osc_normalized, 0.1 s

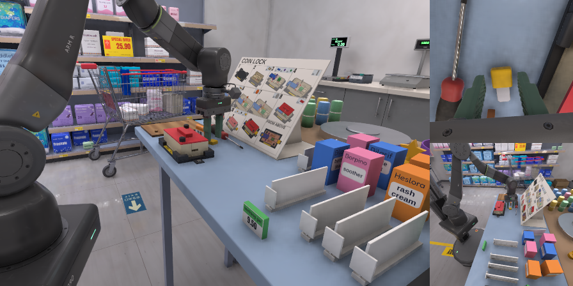R 478 300 29, 0 0 -100, -78 -62 0, 38. Base. Camera 370 -440 266, 14 93 -33, 99 -14 3

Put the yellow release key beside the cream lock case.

[-0.001, -0.002, -0.025, 0.000, 0.000, 0.000, 0.32, 0.000, 0.000, 0.000]
